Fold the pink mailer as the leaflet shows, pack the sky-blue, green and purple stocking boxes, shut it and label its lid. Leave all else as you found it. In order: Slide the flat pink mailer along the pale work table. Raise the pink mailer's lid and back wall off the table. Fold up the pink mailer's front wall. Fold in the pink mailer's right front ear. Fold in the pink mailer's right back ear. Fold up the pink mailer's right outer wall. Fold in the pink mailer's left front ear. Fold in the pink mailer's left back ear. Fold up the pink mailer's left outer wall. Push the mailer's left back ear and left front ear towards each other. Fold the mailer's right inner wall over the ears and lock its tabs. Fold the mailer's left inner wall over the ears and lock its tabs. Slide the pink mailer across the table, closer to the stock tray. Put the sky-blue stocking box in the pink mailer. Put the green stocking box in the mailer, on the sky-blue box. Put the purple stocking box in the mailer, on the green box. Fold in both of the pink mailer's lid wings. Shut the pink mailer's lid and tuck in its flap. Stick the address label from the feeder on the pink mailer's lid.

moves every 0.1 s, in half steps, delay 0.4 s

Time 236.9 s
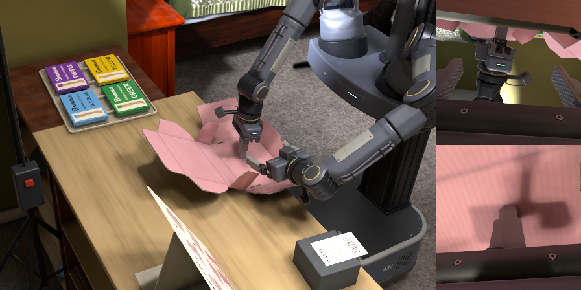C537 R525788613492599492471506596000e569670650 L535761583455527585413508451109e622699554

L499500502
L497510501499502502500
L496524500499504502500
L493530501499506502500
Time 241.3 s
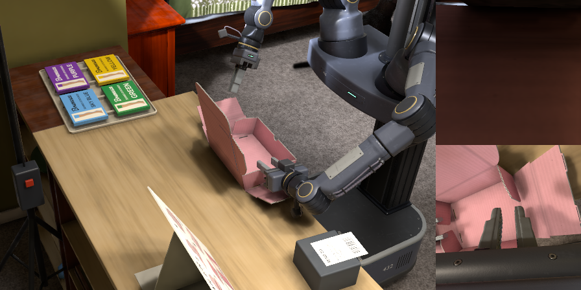C537 R516752649469580448480548586015e549637717 L540773589458524588409494458035e623708554

R475540548467512488500
R477554537466514487500
R477562528468516487495
R480564523468516487500
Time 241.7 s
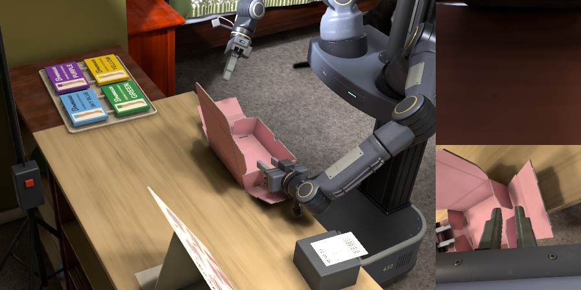C537 R511752662468569435487565575015e542648745 L540773589458524588409494458035e623708554

R479570513470514488500
R477574501475510491500
R481558494485508494500
R493528496493504496500
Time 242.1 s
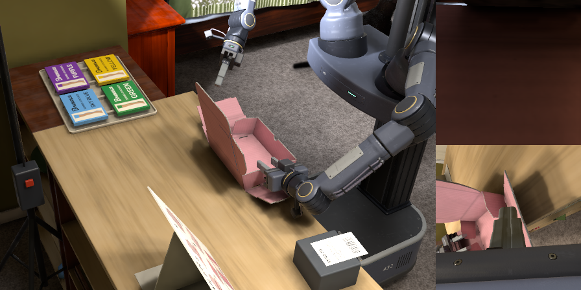C537 R505766669467554423503583556000e538678769 L540773589458524588409494458035e623708554

R501504498
hold
hold
R490524494505500498500
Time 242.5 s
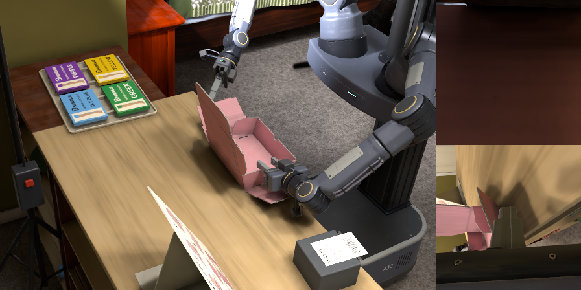C537 R502776668465548419509587548000e540704778 L540773589458524588409494458035e623708554

R468560487515500495510
R468564468516500493507
R485534450509502496521
R502494448499502502500
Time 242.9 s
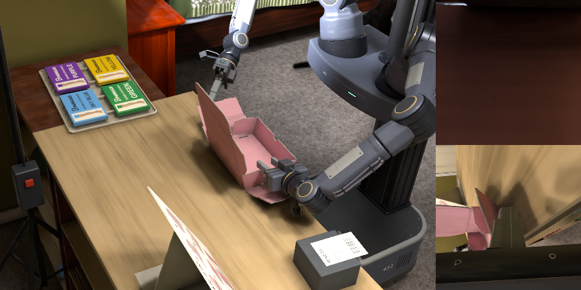C537 R501777668466549420510587549000e539704776 L540773589458524588409494458035e623708554

R509462459491500504532
R514448471488500505500
R517448475490500506540
R519456474494500503540
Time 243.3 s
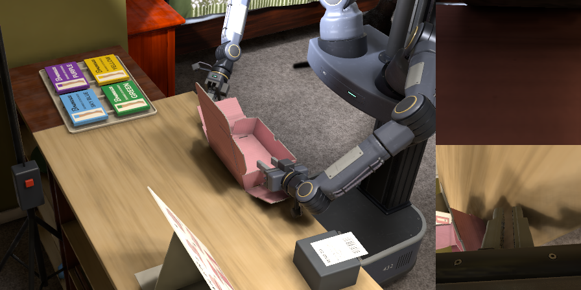C537 R497785659467555423512583554010e529701762 L540773589458524588409494458035e623708554

R521468475497500501540
R522474469499500502540
R527476460500500500540
R530476451500500500529
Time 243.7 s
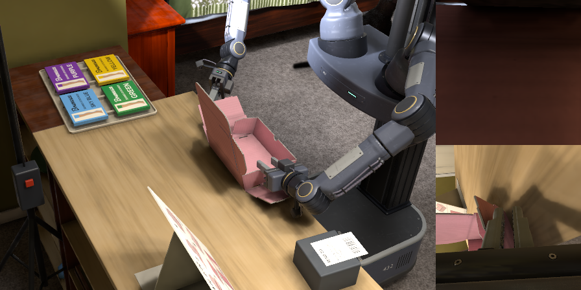C537 R500775653465548420510587548015e528697760 L540773589458524588409494458035e623708554

R531482446500500500521
R531490446 L502504501
R529498450 L502508501499500497489
R523502456506498506500 L501512503501500494500
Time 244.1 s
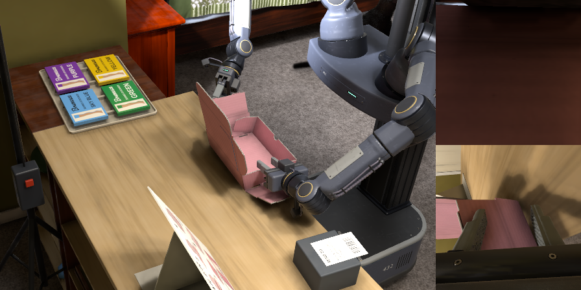C537 R505770645465548420510587548068e525689750 L540773589458524588409494458035e623708554

R516504463513496514500 L503518502504498489476
R509504473519494523500 L503518502
R505506480525494525497 L502512501501498494500
R504506484525492528500
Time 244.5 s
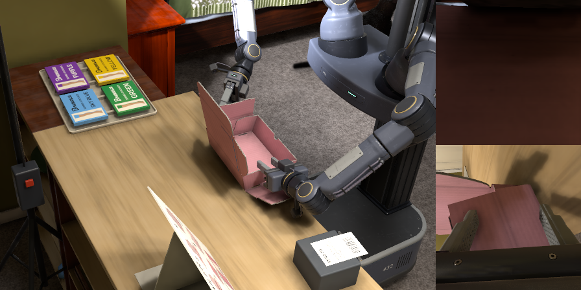C537 R511770634464549421507586550075e521686736 L540773589459524588409496458033e622708554

R502508488525492528493
R500510488527490529500
R499512490528488527490
R499514490528488527500 L502502501
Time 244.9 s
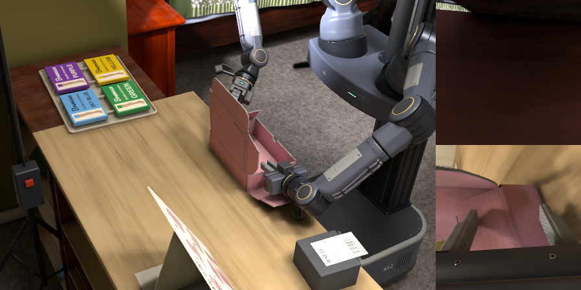C537 R512771630459554427492578562073e522678719 L540775589458524588410500457010e622709554

R499514490526486526490
R499518493528490523500
R499522497533496519496
R500526500536498518500
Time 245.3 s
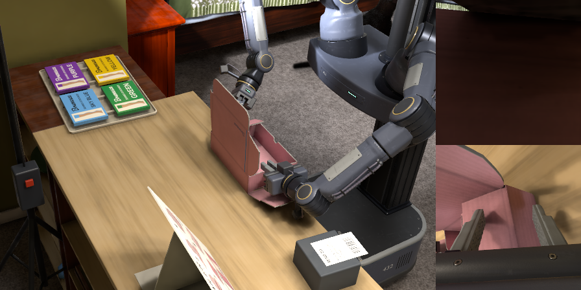C537 R511773627452557433472562573058e526672704 L540775589458524588410500457010e622709554

R500526504537500516500
R501528507539500513500
R501526507541500509496
R500524509542500508500
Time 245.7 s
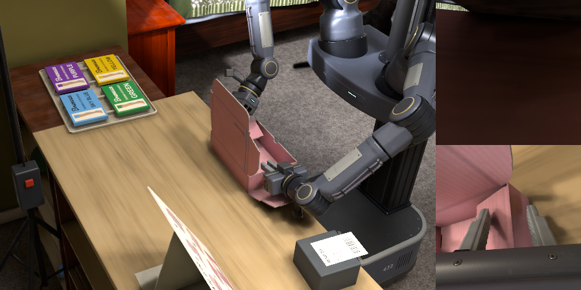C537 R511776626446563444460540583045e532668689 L540775589458524588410500457010e622709554

R498522508540500507479
R496514511530500503500
R494504519515500502473
R491500525
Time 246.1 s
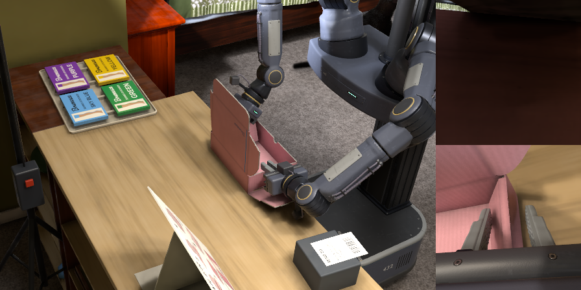C537 R511781627441571462458513590041e544665673 L540775589458524588410500457010e622709554

R492500523
R494500515
hold
hold
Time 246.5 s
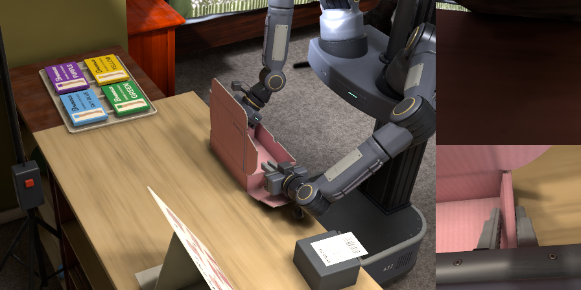C537 R510782629440574470456501590009e550664667 L540775589458524588410500457010e622709554

R497500505501502498508
R497506505
R499514506
R499522506
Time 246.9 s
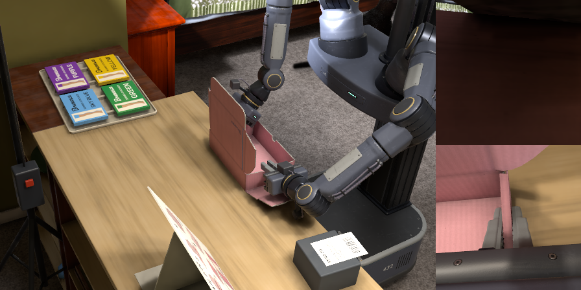C537 R510782630439574471456500590009e549664668 L540775589458524588410500457010e622709554

R499526506
R499526506
R499528506
R499526506
hold
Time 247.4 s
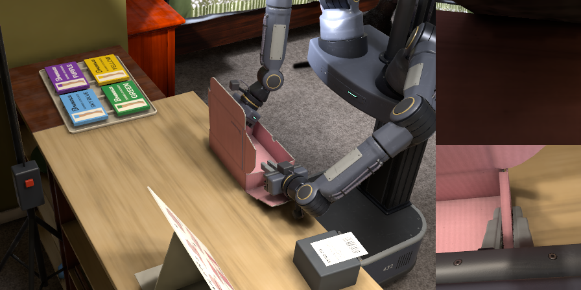C537 R510784630440574471456500590010e548665668 L540775589458524588410500457010e622709554

hold
hold
hold
R497512505497502505490 L505470496488500509491
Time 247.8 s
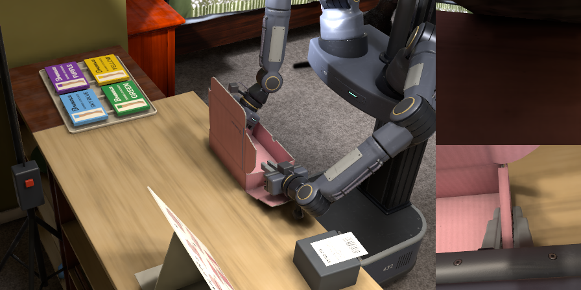C537 R510785630441576471456500590010e549666667 L540775589458524588410500457009e621709555

R497506505e492518498 L509442484474500517500e539432483
R497504505e503508490 L517442466468498521500
R498504503e503508490 L527466453467498522500
Re498510496 L531484446468498521500
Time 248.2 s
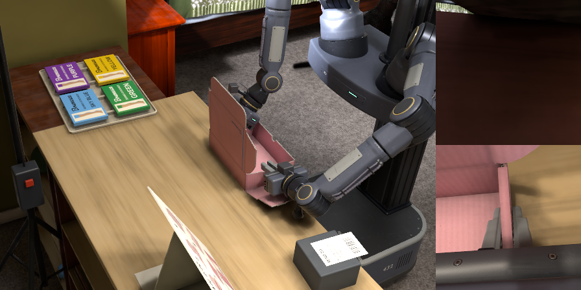C537 R510786630441576471456500590010e549666667 L540775589458525587410499457010e623707554

L530486443468498521500
L530486443468500521500
L530486443467500522500
L530486443468498523500
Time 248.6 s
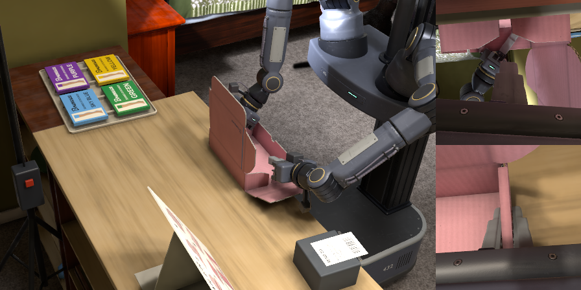C537 R510785630440575472457500590009e550665666 L545766581452538580412475459000e633694551

L530486443469498522500
L530486443467498522500
L527490449467498522500
L524498458467498522500
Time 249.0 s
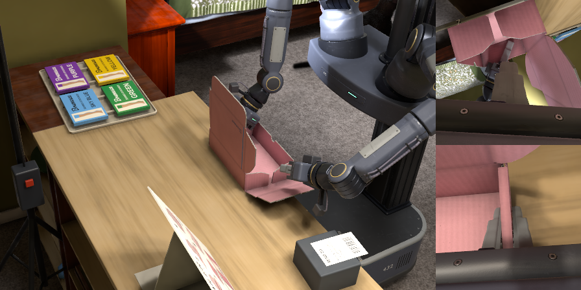C537 R510785630440575472457500590009e550666666 L552763567444548567419451468000e643687550

L517508470468498521500
L509516480468498521500
L507522488468498521500
L505524491468498521500
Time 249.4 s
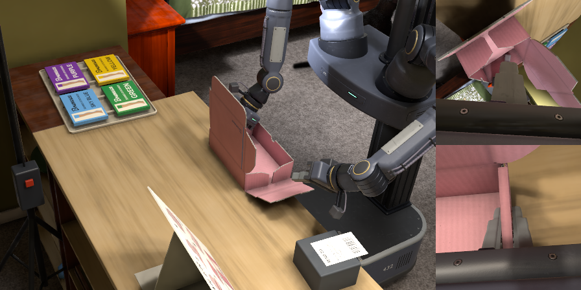C537 R510785630440575472457500590009e549666666 L557761557436553556428434479000e654684550

L505524491468498521500
L506524490467498522500
L504526493468498521500
L496536495470498520500
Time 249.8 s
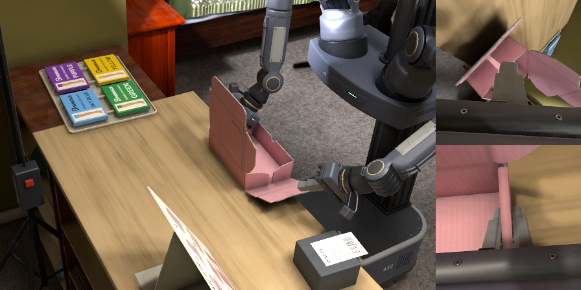C537 R510785630440575472457500590009e549666666 L559765553427554542439421496000e662687550

L487540499474500517500
L488528500485500510500
hold
hold
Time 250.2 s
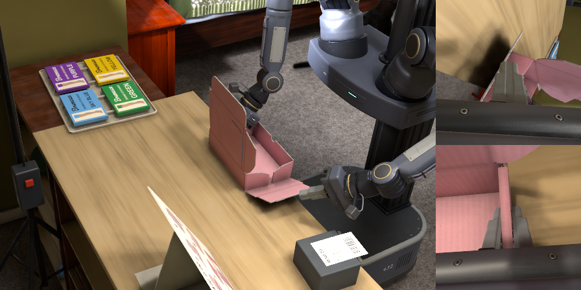C537 R510785630440575472457500590009e549666666 L560771550419551529452414515000e670698550

hold
L479536488496500491500
L456570480494500483510
L444558501496502486507
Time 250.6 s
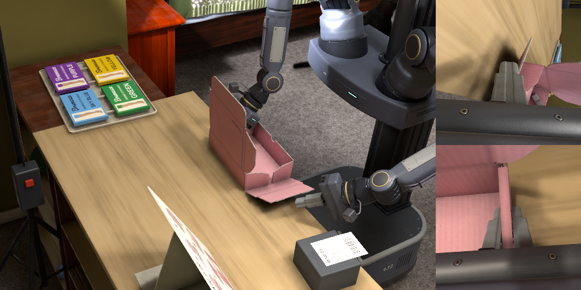C537 R510785630440575472457500590009e549666666 L558776550416548524457413523000e671705551

L451520525498500495521
L468478537502500505500
L480452535503500511535
L489444531502500513500
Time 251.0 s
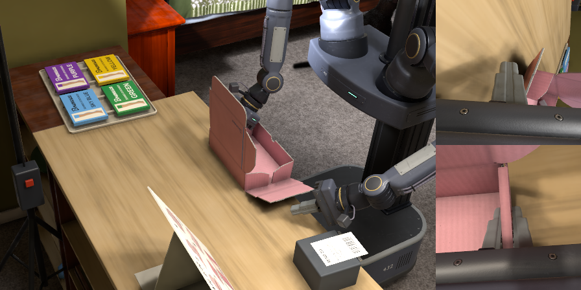C537 R510785630441575472457500590009e550665667 L552785547419555523451417525000e659707549

L492450530502500508540
L494462531502500505540
L492470535501500503540
L490474542500500500540
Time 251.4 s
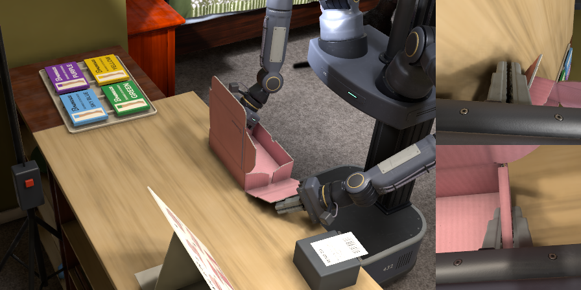C537 R510785630440575472457500590009e549666666 L546780554417551524454414524004e659706549

L485474551500500500540
L481478558500500500532
L478486559500500500531
L477494561
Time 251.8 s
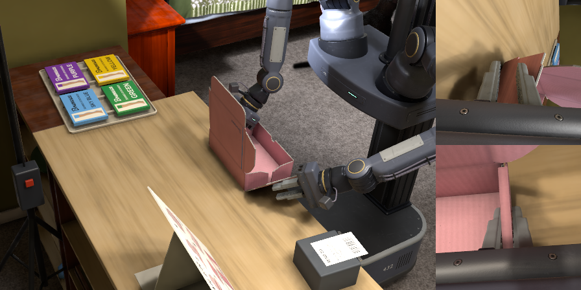C537 R510785630440575472457500590009e549666666 L544773560416548524457413523034e660703549

L479498557497500501500
R498506503501500503500 L482502545488502500500
L484504532478504499500
L487506523468506500500
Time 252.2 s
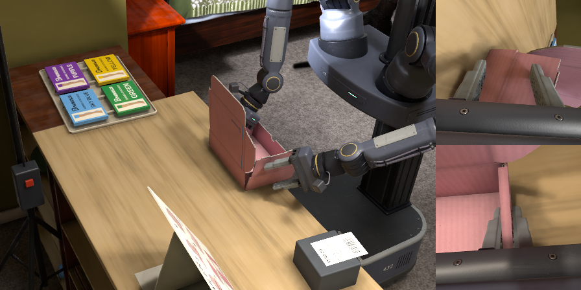C537 R510785630440575471457500590009e549666667 L540769572416548524457413523068e655702548

L488506516462506499497
L490508513462508499500
L489508512462510499493
L491510508462512499500
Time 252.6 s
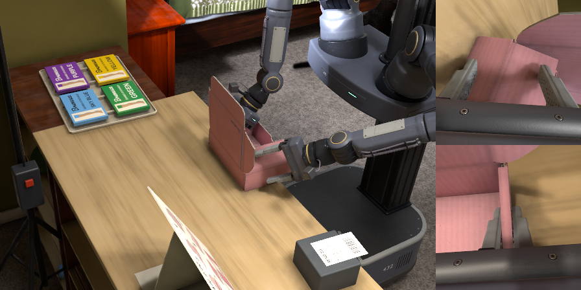C537 R510785630440575472457500590009e550665666 L535770580416551519457417536075e649700548

L492510507463512497490
L492514507464512495500
R499504502 L491516508462512494491
L493520505462508490500
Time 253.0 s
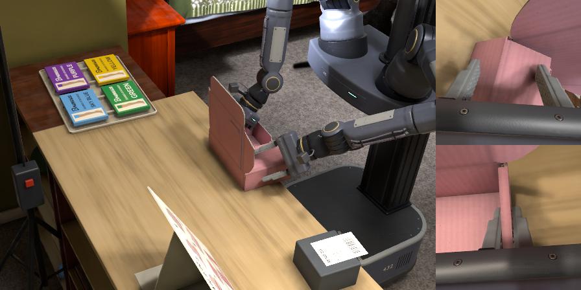C537 R510785630441576472457500591009e550665666 L533772582417555510459428557068e640695550

L495522509464504486495
L498524503465502485500
L500524504467502481497
L502524501469502478490
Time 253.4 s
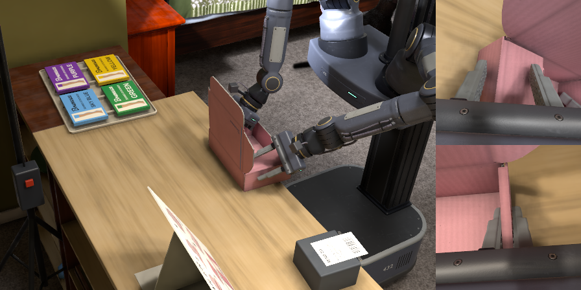C537 R510786630441576473458499591009e550665666 L532775582420560500463451579049e629687553

L503524499470500476497
L501524503471500474505
L501522498473500475490
L506512490483500486481
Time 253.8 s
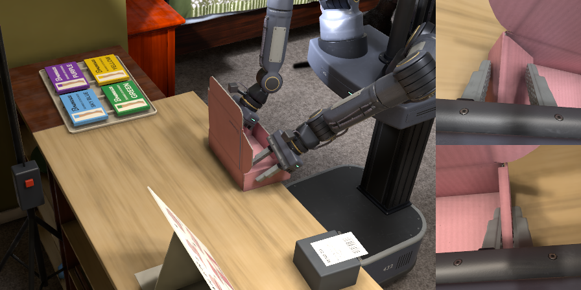C537 R510786630441576473458499591009e550665666 L532779582427567486459473587037e612677563

L510502483492500493460
L509496480
L507492483
hold
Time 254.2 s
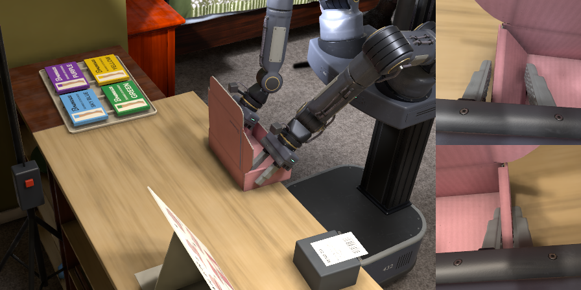C537 R510785630441576473458500591009e550665666 L532783582438574473458498591040e599672575

hold
L501498498500500500500
hold
hold
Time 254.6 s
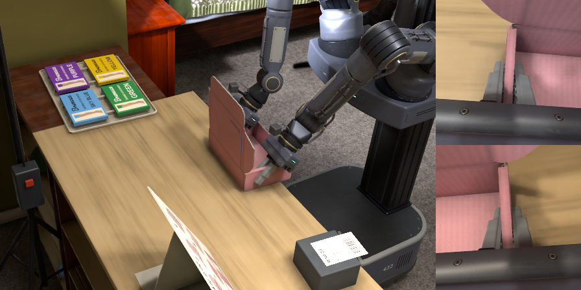C537 R510785630441575472457500590009e550665666 L533782579439574472458500591009e600670574

hold
L501504498500500500508
L501512498
L503518499
L503524499
L503528499
L503530499
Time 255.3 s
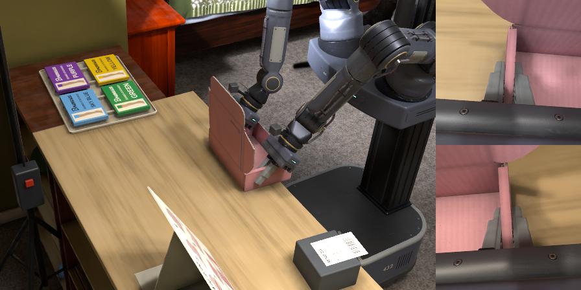C537 R510785630441576472457500590009e550665666 L533783579439574472458500591009e600671574

L503526499499500502508
hold
L501522498498500503500
L501520498
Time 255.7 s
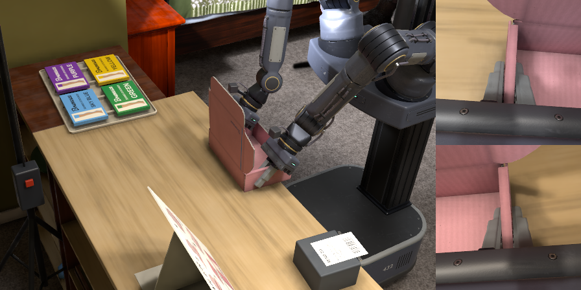C537 R510786630441576473458500591009e550665666 L533785579440575472458500591010e599673574

hold
R499502502497500505513 L501518498497500505490
R497498501 L501512498
R500486500499500506514 L501504498
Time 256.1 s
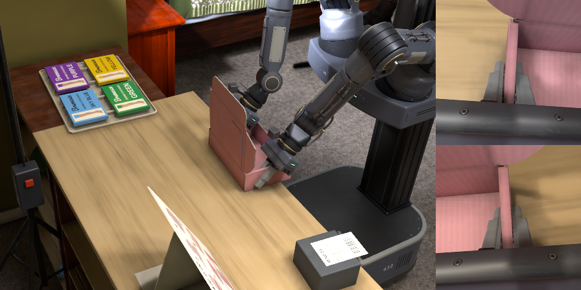C537 R510786630441576472458500591009e550665666 L533786579441576473458500591010e599672575

R510450506 L501498498
R521416516498502503500 L500492500
R511406538497504501500 L500490500
R493418561497506501500
R471432583497508501500
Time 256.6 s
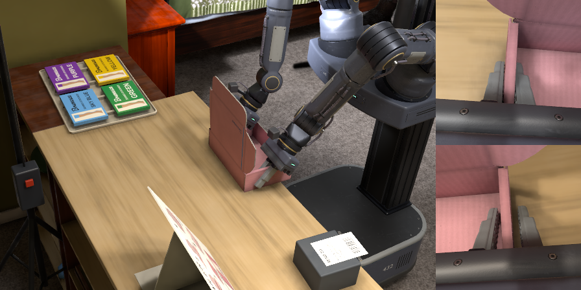C537 R510784630440575473458499591023e552662667 L533786579441576472458500591009e599672575

R453442602500510500495
R440444622502514501500
R457448600500510500500
R457450595500510500500
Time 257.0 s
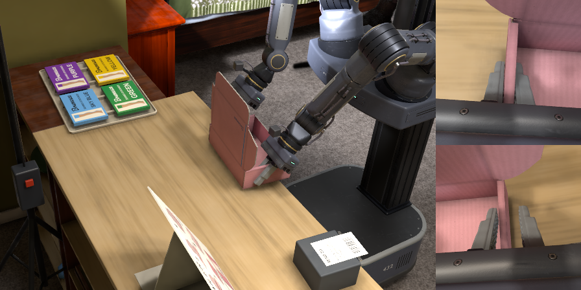C537 R512766637440575471458502591027e555647678 L532783582437574476460496592009e601672573

R460452590500508500500
R459450592498508499500
R459452592498508499500
R457450593498510499500
